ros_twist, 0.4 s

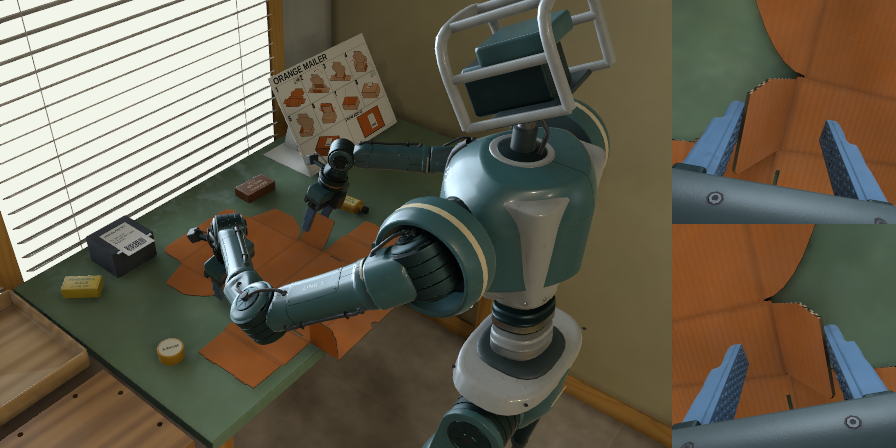R 599 -155 67, 27 17 -95, 3 -99 -17, 61. L 596 145 66, 26 -16 -95, 2 -99 17, 61. Base. Camera -379 972 1165, 50 -62 -60, -78 -63 0

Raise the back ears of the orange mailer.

right_twist: {linear: {x: -0.011, y: 0.104, z: 0.026}, angular: {x: 0.31, y: 0.01, z: -0.01}}
right_gripper: {position: 0.050}
left_twist: {linear: {x: -0.006, y: -0.106, z: 0.026}, angular: {x: -0.32, y: 0.00, z: 0.00}}
left_gripper: {position: 0.050}
cmd_vel: {linear: {x: 0.000, y: 0.000}, angular: {z: 0.000}}
